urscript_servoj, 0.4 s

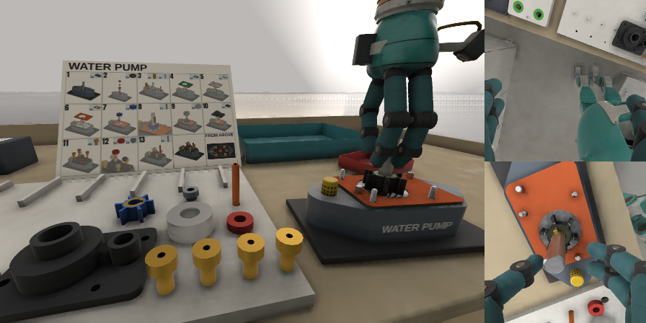R joints 72 98 -54 130 103 -86 -89, 335 -329 119, 0 0 -100, -77 64 0, 45, tips 0 -31 145, 12 31 147, -12 31 147. L joints 138 85 -82 101 -51 115 -37, 343 275 398, 0 0 -100, 0 -100 0, 126, tips 0 75 145, 12 -74 147, -12 -74 147. Torso joints 472. Base. Head -29 18. Camera 189 -45 187, 83 -45 -31, -48 -88 0
servoj([1.2604, 1.7149, -0.9421, 2.2654, 1.7907, -1.5010, -1.5563]) # right
rq_move(164) # right
set_thumb([0.000, -0.031, 0.145]) # right
set_index([0.012, 0.031, 0.147]) # right
set_middle([-0.012, 0.031, 0.147]) # right
servoj([2.4119, 1.4775, -1.4387, 1.7557, -0.8871, 1.9991, -0.6414]) # left
rq_move(0) # left
set_thumb([0.000, 0.075, 0.145]) # left
set_index([0.012, -0.074, 0.147]) # left
set_middle([-0.012, -0.074, 0.147]) # left
set_torso([0.472])
set_base([0.000, 0.000, 0.0000])
set_head([-0.4989, 0.3192])

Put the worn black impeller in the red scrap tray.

servoj([1.2179, 1.7598, -0.9523, 2.2737, 1.7769, -1.4548, -1.6684]) # right
rq_move(165) # right
set_thumb([0.000, -0.031, 0.146]) # right
set_base([0.000, 0.000, 0.0001])
set_head([-0.4960, 0.3173])
